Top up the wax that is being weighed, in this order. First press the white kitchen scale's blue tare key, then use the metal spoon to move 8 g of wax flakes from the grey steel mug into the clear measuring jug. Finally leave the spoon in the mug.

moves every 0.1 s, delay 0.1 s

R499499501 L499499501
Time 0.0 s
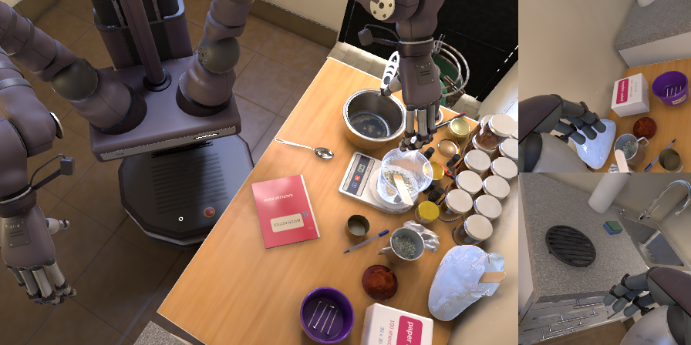C564 R415686297500600500525500403114t515476637i521609641m504609641r487610636l472611618e361627403 L576679369500600500475500597114t515524637i521391641m504391641r487390636l472389618e505627457

Lt508495502i500496499m500499500
Lt538472503i502482494m500491500r500495499l500499500
Lt565435490i503471487m500467495r498482496l497494496
Lt559404465i505461476m500459490r497467489l494487491
Lt515395447i503475483m500456478r496463484l490479483
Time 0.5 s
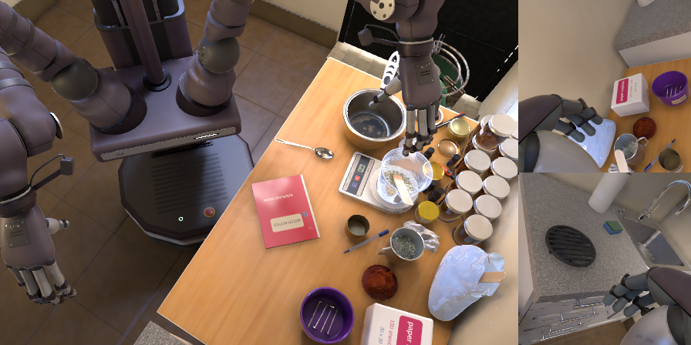C564 R415686297500600500525500403114t515476637i521609641m504609641r487610636l472611618e361627403 L576679369500600500475500597098t573478635i524366631m504366639r486376633l470387617e505627457

Lt482424457i502488489m500474483r497474484l490479481
Lt474462479i501493493m500490491r498488489l494490491
Lt484489496i501497497m500502501r499494493l497496496
Lt492503507i502509508m500539523r500512509l499502501
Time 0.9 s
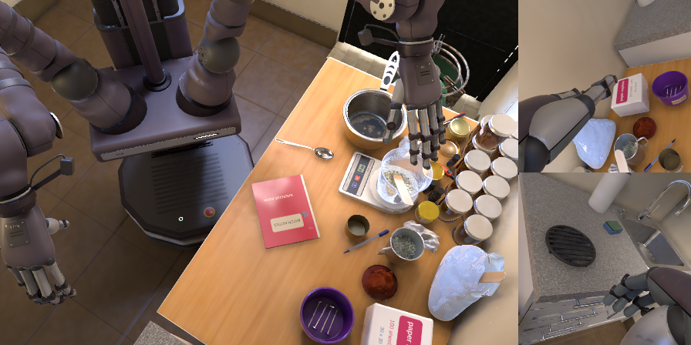C564 R415686297500600500525500403114t515476637i521609641m504609641r487610636l472611618e361627403 L576679369500600500475500597032t568385584i527343613m504334620r483343615l460368601e505627457

Lt490513515i503522519m501606513r503567526l503534519
Lt483520518i503529521m502626458r508619494l512585508
Lt474521513i502522514m501583424r508604439l517596462
Lt482513506i500514507m501523440r508551425l514559439
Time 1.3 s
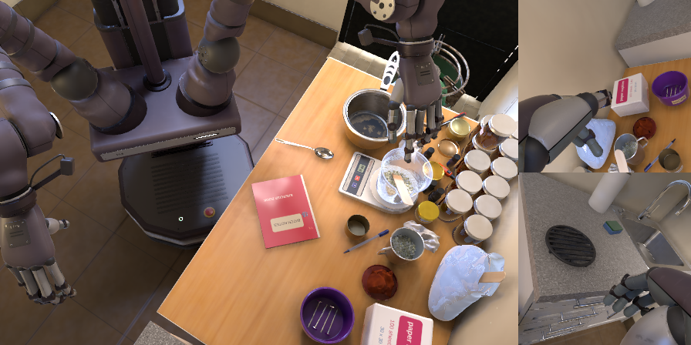C564 R415686297500600500525500403114t515476637i521609641m504609641r487610636l472611618e361627403 L576679370500600500475500597000t549401603i530370634m505463608r486447626l468437618e505627457

Lt491506501i499509504r501507456l506514455
Lt498503501m500500497
Lt499502500m500500498r500500496l501499494
L500499502496500501500l500498495
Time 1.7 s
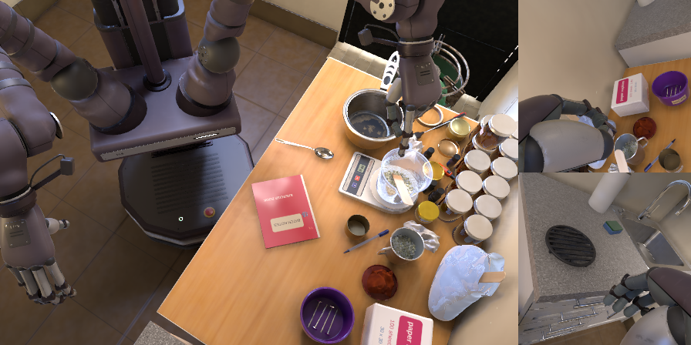C564 R415686297500600500525500403114t515476637i521609641m504609641r487610636l472611618e361627403 L576679369500600500475500597000t535410606i529382640m506469569r492471563l478471561e505627457

L501500503489500503500
L502508506481496506500
L501520510474489507500
L498539513475481507500
